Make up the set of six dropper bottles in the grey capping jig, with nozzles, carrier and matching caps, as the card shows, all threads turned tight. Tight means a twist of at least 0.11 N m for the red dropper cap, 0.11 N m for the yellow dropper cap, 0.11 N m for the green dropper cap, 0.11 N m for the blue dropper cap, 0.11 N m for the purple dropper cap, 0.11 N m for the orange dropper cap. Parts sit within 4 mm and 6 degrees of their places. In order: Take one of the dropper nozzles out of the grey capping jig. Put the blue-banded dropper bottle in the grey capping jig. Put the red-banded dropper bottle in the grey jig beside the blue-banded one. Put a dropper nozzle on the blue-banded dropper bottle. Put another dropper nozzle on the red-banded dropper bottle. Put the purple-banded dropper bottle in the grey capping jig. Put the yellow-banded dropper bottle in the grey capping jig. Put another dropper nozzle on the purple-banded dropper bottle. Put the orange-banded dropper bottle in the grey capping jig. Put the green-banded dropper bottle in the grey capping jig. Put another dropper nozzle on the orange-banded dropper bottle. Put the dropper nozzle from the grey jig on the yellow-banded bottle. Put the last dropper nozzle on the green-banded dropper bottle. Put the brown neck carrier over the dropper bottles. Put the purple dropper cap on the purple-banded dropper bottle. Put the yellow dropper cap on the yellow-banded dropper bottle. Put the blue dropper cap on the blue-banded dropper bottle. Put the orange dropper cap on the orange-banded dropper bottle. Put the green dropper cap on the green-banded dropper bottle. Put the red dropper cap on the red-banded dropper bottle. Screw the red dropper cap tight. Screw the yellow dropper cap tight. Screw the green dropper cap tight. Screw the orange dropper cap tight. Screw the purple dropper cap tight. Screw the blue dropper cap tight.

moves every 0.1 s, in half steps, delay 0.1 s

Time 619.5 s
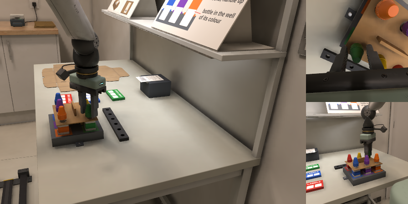C523 R454593445500600500415500552037e431470385

hold
hold
hold
R500500500500510500500
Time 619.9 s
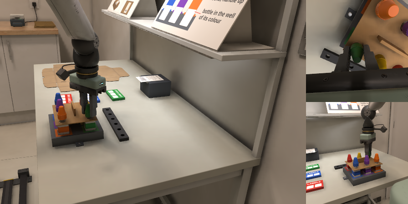C523 R454593445500600500415500552025e431470385

R500502500500550500494
R500502500500592500500
R500502500500610500500
R500502500500614500500
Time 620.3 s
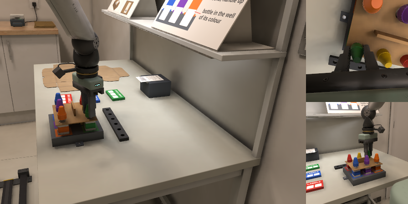C523 R454593445500600500432500573025e428469389

R500502500500614500500
R500502500500614500500
R500502500500614500500
R500502500500614500500
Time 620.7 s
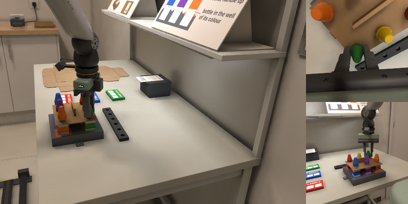C523 R454593445500600500524500597025e422466396

R500502500500614500500
R500502500500614500500
R500502500499614501500
R500502500499614501500
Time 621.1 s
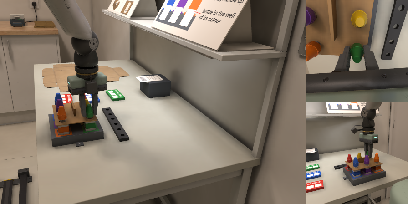C523 R454593445501600500590499543025e417464401

R500502500500614500500
R500502500500614500500
R500502500500614500500
R500502500500614500500
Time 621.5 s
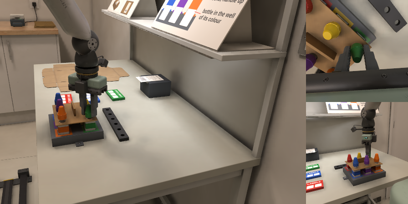C523 R454594445500600500590500457025e414464407

R500500500500614500500
R500500500500614500500
R500502500500614500500
R500502500500614500500
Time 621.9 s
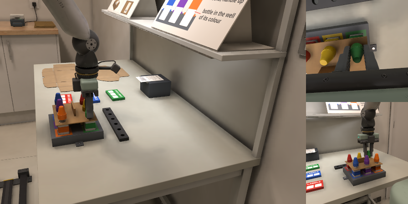C523 R454594445500600500523500403025e410464411

R500500500500612500500
R500500500500614500500
R500502500500614500500
R500502500500614500500
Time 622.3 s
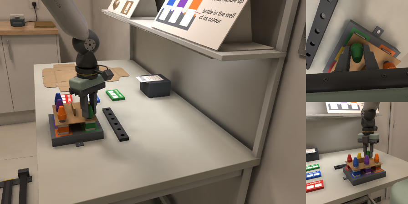C523 R454594445500600500449500414025e407464416

R500500500500614500500
R500500500500614500500
R500502500500614500500
R500502500500614500500
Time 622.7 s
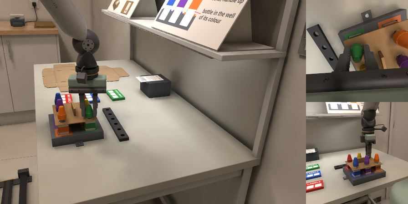C523 R454594445499600500400499497025e403465421

R500500500499614499500
R500500500499606499500
R500502500500564500500
R500502500500520500500
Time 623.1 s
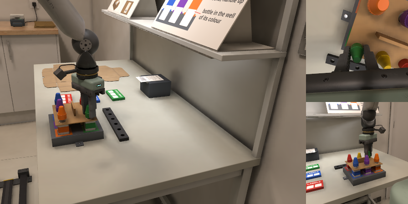C523 R454594445500600500432500574025e398466427

R500500500
hold
R500500500500500500512
hold
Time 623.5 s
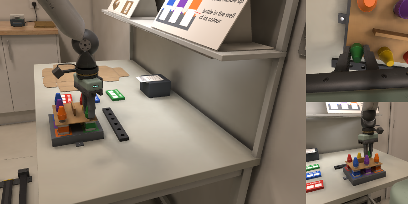C523 R454594445500600500439500580025e398466428

hold
hold
R500500500500492500500
R500500500500452500500
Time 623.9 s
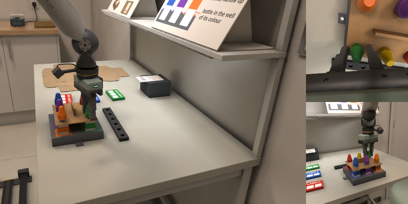C523 R454594445500600500439500579037e398466428

R500500500500410500500
R500500500500392500500
R500500500500388500500
R500500500500388500500
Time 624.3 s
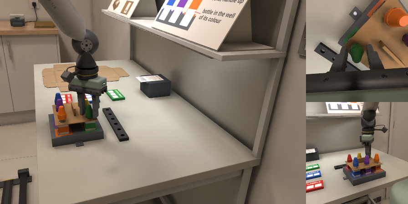C523 R454594445500600500403500523037e401465424

R500500500500388500500
R500500500500388500500
R500500500500390500500
R500500500499390501500
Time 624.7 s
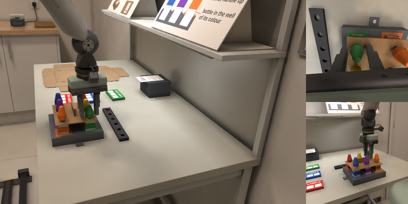C523 R454594445500600500420500440037e405464418

R500500500499388501500
R500500500501388501500
R500500500501390501500
R500500500500390500500
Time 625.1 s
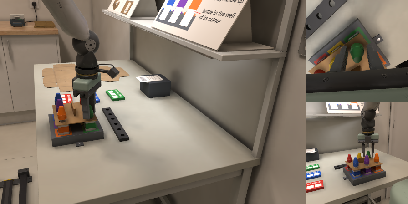C523 R454594445500600500494500400037e409464414

R500500500500388500500
R501500499500388500500
R500500500500390500500
R500500500500390500500
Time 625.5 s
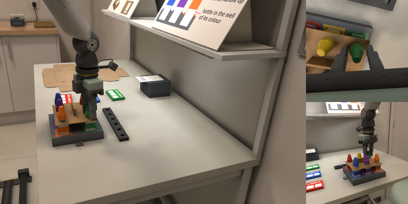C523 R454594445500600500572500431037e412464409

R500500500500388500500
R500500500500388500500
R500500500500390500500
R500500500500390500500
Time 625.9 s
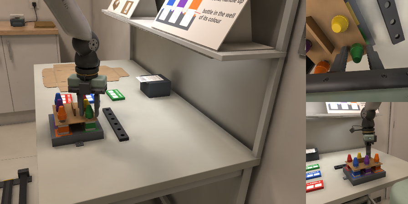C523 R454594445500600500599500510037e416464404

R500500500500388500500
R500500500500388500500
R500500500500390500500
R500500500500390500500
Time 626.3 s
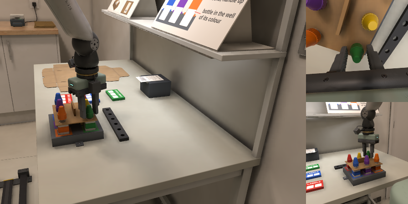C523 R454594445500600500557500582037e420465399

R500502500500388500500
R500502500500388500500
R500500500500398500500
R500500500501438501500
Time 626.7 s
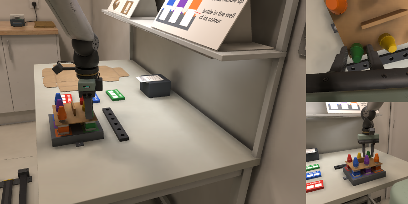C523 R454594445501600500475500597037e425467393

R500500500501480501500
R500500500500498500500
hold
R500500500500500500484
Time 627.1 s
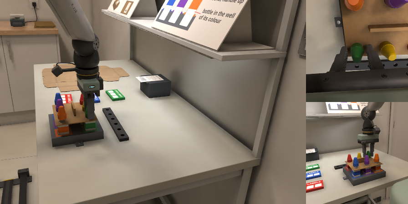C523 R454594445500600500457500590037e427468390

hold
hold
hold
R500500500500508500500
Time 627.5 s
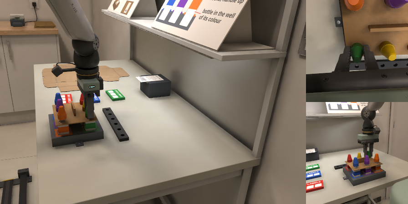C523 R454594445500600500457500590025e427468390

R500500500500550500495
R500500500500592500500
R500500500500610500500
R500500500500612500500
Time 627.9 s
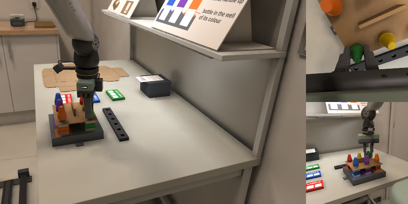C523 R454594445500600500504500600025e425467393

R500500500500612500500
R500500500500612500500
R500500500500612500500
R500500500500614500500
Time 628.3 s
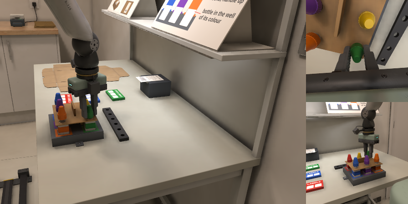C523 R454594445500600500579500561025e420465400

R500500500500614500500
R500500500500612500500
R500500500500612500500
R500500500500612500500
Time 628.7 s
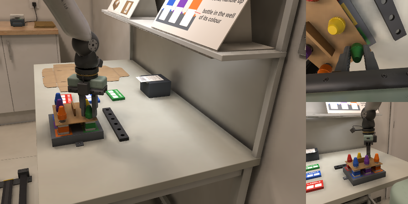C523 R454594445500600500597500477025e415464405

R500500500500612500500
R500500500500614500500
R500500500500614500500
R500500500500612500500
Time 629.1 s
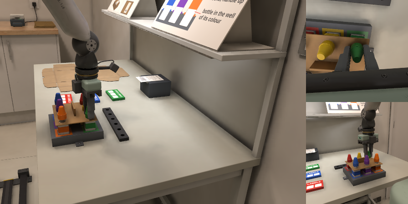C523 R454594445500600500545500410025e412464410

R500500500500612500500
R500502500500612500500
R500502500500614500500
R500500500500614500500
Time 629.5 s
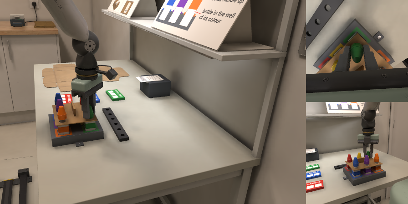C523 R454594445500600500460500408025e408464415

R500500500500612500500
R500500500500612500500
R500500500500612500500
R500502500500610500500
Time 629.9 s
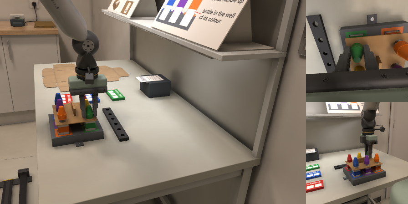C523 R454594445500600501404500473025e404464420

R500502500500598500500
R500500500500584500500
R500500500500578500500
R500500500500574500500
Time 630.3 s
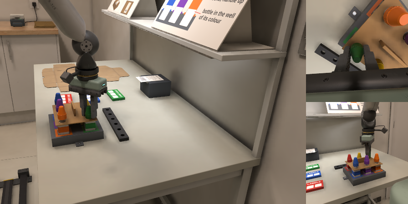C523 R454595445500600501410500543025e401465424

R500500500500552500500
R500500500499530501500
R500500500499516501500
R500500500500510500500
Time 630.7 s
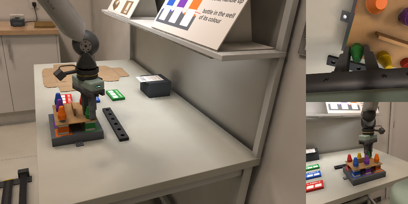C523 R454595445500600500429500571025e399466428

hold
hold
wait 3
R500500500500500500512
hold
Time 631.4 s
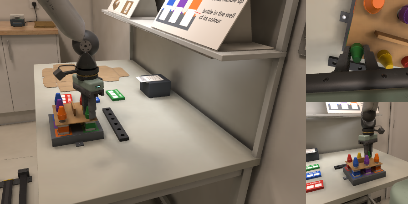C523 R454595445500600500431500573025e399467428

hold
hold
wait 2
R500500500500500500483
hold
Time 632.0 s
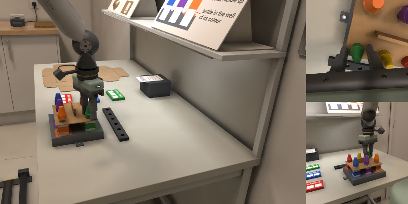C523 R454595445500600500431500573034e399467428

hold
hold
R500500500500512500493
R500500500500530500504
R500500500500534500500
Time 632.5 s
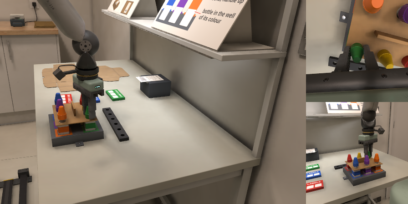C523 R454595445500600500432500574025e398467428

R500500500500526500500
R500500500500518500500
R500500500500514500500
R500500500500510500500
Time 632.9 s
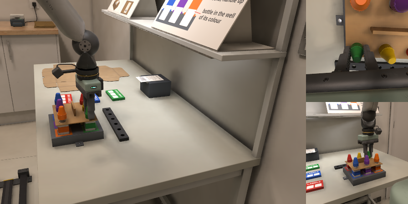C523 R454595445500600500450500587025e397467430

hold
hold
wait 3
R500500500500502500512
hold
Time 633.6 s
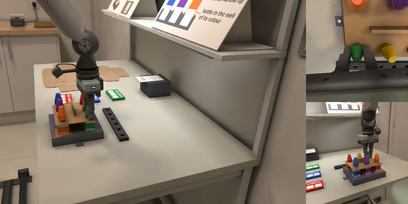C523 R454595445500600500453500588025e397467430

hold
hold
hold
hold
R500488500500452500500
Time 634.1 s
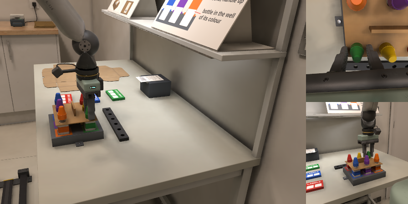C523 R454595445500600500454500589037e397467430

R500474500500404500500
R500470497500390500500
R500470500500390500500
R500470500500390500500
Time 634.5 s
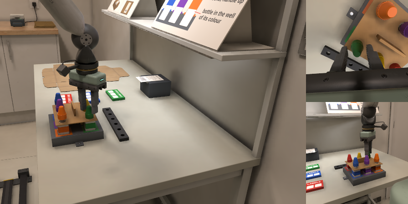C523 R454589445500600500408500539037e398464423

R499470499500388500500
R496474498500388500500
R492478497500390500500
R483484494499390501500
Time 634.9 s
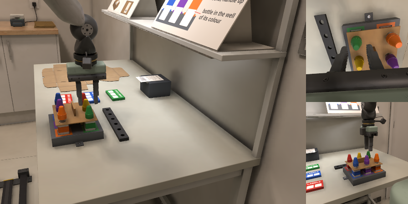C523 R454583445500600500411500455037e398461414

R475490490499390501500
R471496489500390500500
R468498486500390500500
R465500486500388500500
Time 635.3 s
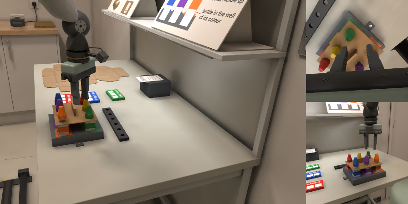C523 R449581443500600500466500406037e396458407

R464500484500388500500
R464500484499390501500
R465500486499390501500
R471502489500388500500
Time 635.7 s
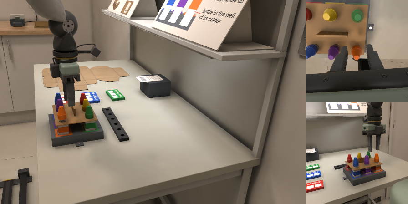C523 R440581439500600500558500419037e392456401

R476504489500388500500
R482510492499390501500
R490512495500390500500
R496516498500388500500
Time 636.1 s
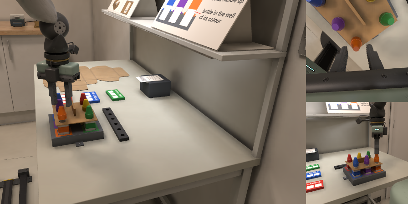C523 R435583437500600500600500492037e390455398

R500520500500388500500
R500522500500388500500
R500520500500388500500
R500520500500390500500
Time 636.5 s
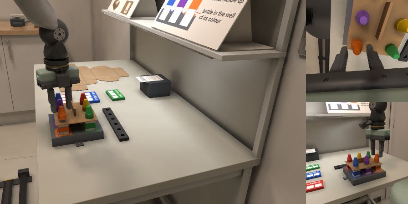C523 R435586437500600500578500563037e394456399

R500520500500390500500
R500518500500388500500
R500516500500388500500e515504505
R500510500500390500500e511502503
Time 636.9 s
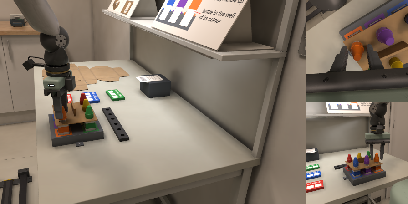C523 R435591437500600500503500600037e398457401

R500506500501396499500
R500504500501436499500
R500502500500480500500
hold
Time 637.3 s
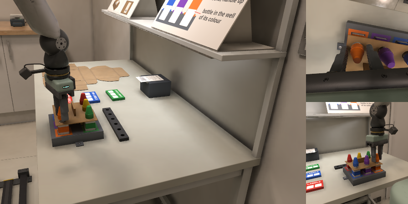C523 R435593437500600500437500577037e401458401

hold
R500498500500500500485
hold
R500500500
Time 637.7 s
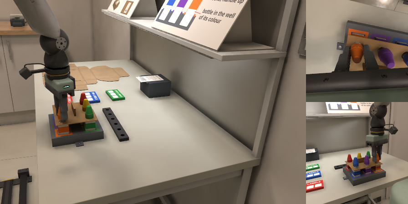C523 R435592437500600500436500577025e401458401

R500500500500502500495
R500500500500528500500
R500500500500574500500
R500500500500604500500
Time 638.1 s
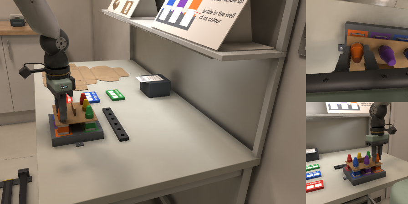C523 R435592437500600500451500587025e401458401

R500500500500612500500
R500500500500614500500
R500500500500614500500
R500500500500614500500
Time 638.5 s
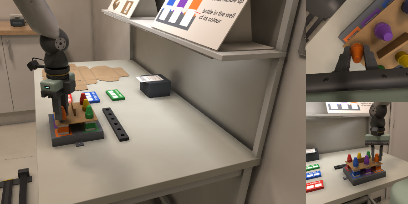C523 R435593437500600500535500594025e399458403

R500500500500614500500
R500500500500614500500
R500502500500614500500
R500502500500614500500
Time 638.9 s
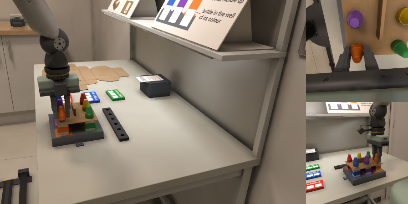C523 R435593437500600500595500532025e397458405

R500500500500614500500e488502516
R500500500500614500500
R500500500500614500500
R500500500500614500500
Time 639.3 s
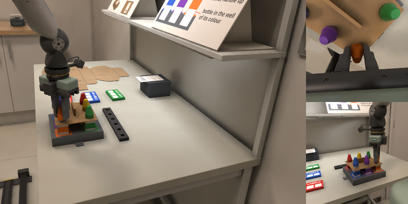C523 R435593437500600500585500447025e395458408

R500500500500614500500
R500500500500614500500
R500500500500614500500
R500500500500614500500
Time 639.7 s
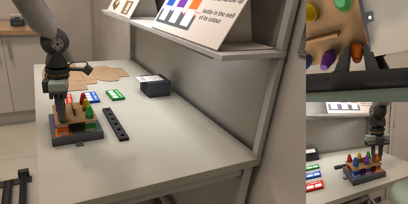C523 R435593437500600500524500403025e393458411

R500502500500614500500
R500502500500614500500e483506520
R500500500500614500500
R500500500500614500500
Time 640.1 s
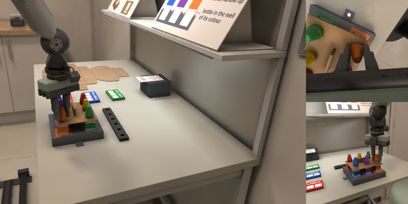C523 R435593437500600500431500428025e390459414

R500500500500614500500
R500500500500614500500e479506527
R500502500500614500500
R500502500500614500500
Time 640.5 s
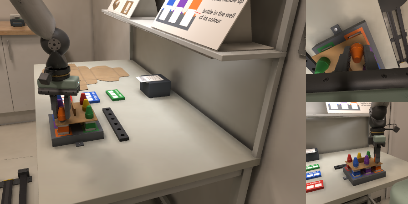C523 R435593437500600500400500508025e386460419

R500500500500614500500
R500500500500614500500
R500502500500614500500e464522546
R500500500499588499500e464524546
